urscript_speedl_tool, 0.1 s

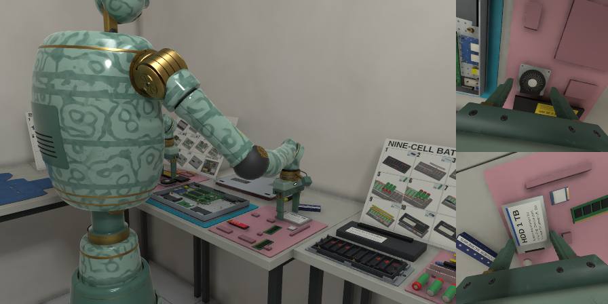R 204 486 1211, 0 100 -1, -72 0 -69, 69. L -252 455 1561, 1 100 1, -71 0 70, 75. Base. Camera 506, 0 22 97, 100 -1 0

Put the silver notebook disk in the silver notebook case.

speedl(in_tool([0.008, 0.003, -0.092, 0.00, 0.00, 0.00]), a=5) # right
rq_move(118) # right
speedl(in_tool([0.000, 0.000, 0.000, 0.00, 0.00, 0.00]), a=5) # left
rq_move(81) # left
set_base([0.000, 0.000, 0.00])
